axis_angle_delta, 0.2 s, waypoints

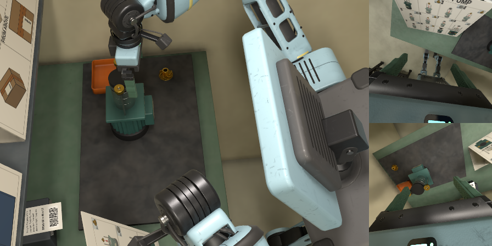R 468 -370 363, -1 1 -100, 27 96 0, 110. L 442 121 460, 0 0 -100, 0 -100 0, 110. Base. Camera 488 421 1337, -9 -54 -84, -98 22 -4

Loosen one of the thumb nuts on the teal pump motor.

right position: 1.6 -1.4 -1.1; rotation: -0.02 -0.01 -1.00 27.5
left position: -0.1 0.0 0.1; rotation: 0.73 -0.68 0.06 0.1
base: 0.0 0.0 0.0
